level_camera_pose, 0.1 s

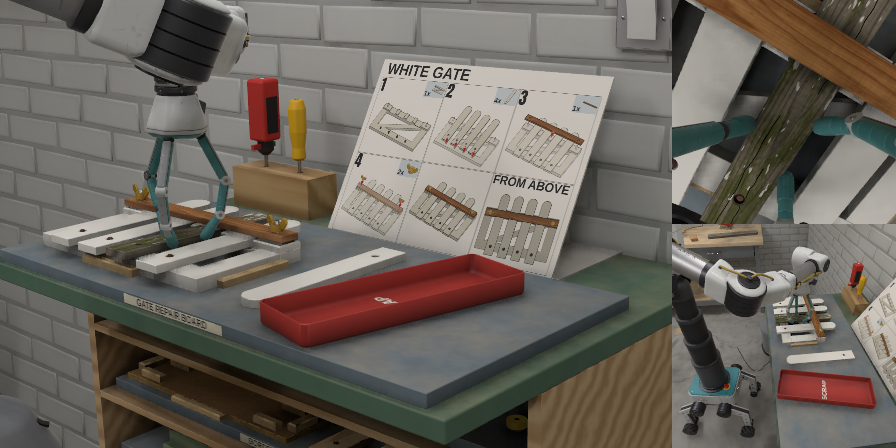R -235 423 1556, -3 100 -2, 72 0 -70, 54, tips 0 -34 201, 28 18 200, -28 18 200. Base. Camera 478, -1 26 97, 100 3 0
R441606639497600498572500430054t500500500i500500500m500500500 B500500500

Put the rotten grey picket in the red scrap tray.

R441604639493600493572500430039t500522495i493484497m506483496
